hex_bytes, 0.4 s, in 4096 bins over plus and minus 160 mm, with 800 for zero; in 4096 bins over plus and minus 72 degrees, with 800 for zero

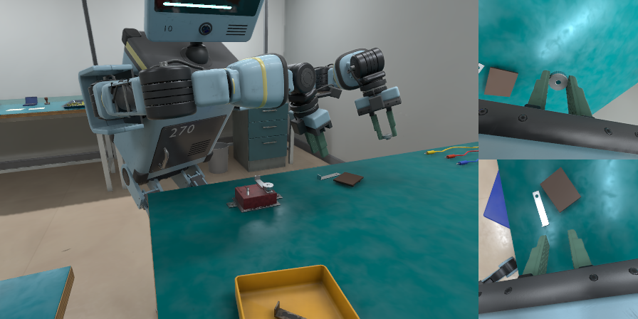R 211 241 738, 37 92 16, 38 0 -92, 30. L 421 217 801, 30 93 -23, 81 -37 -44, 26. Base. Camera 348, -1 34 94, 100 2 0

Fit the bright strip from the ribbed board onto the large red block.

87869FA42832810798BAC800800800800800800D85800800800
